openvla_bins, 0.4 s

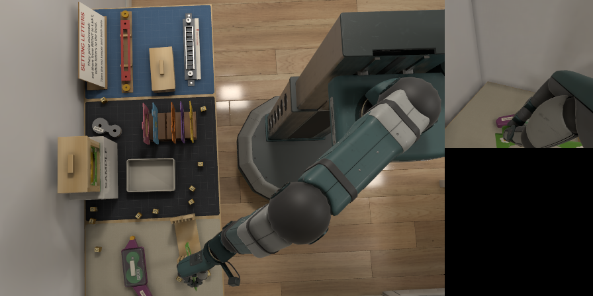R -79 371 1109, 0 70 71, -100 1 -2, 0, tips 15 40 124, 17 51 126, 6 45 63. Base. Camera 1398, 1 -12 -99

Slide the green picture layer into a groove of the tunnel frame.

130 90 137 126 123 139 0 128 128 128 128 128 128 128 128 128 128 128 128
